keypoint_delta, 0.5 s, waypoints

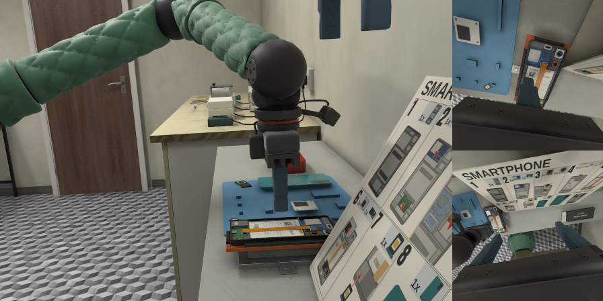R 114 -29 381, 0 100 0, 4 0 -100, 110. L 73 224 603, 0 100 0, -1 0 -100, 0. Camera 1147, -1 22 98, 100 6 0

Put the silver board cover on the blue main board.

R500500501500500499500500499 L564521644500501443497501558
